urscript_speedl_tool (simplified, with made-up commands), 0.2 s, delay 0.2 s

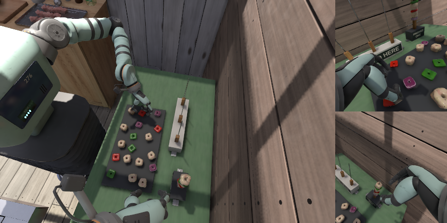R -16 377 23, -1 91 42, 100 0 1, 19, tips 13 17 104, 13 62 105, 5 36 62. L -87 681 381, -13 87 -47, -96 0 28, 27, tips 13 -12 91, 13 -66 92, 5 -37 62. Base. Camera 751, 5 86 51, 100 -6 0

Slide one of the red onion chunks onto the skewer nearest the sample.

right: speedl(in_tool([0.000, 0.000, 0.000, 0.00, 0.00, 0.00]), a=5)
right: rq_move(193)
right: set_thumb([0.000, 0.000, 0.000])
right: set_index([0.000, 0.000, 0.000])
right: set_middle([0.000, 0.000, 0.000])
left: speedl(in_tool([-0.002, -0.001, -0.001, -0.02, -0.02, -0.02]), a=5)
left: rq_move(171)
left: set_thumb([0.000, 0.000, 0.000])
left: set_index([0.000, 0.000, 0.000])
left: set_middle([0.000, 0.000, 0.000])
set_base([0.000, 0.000, 0.00])
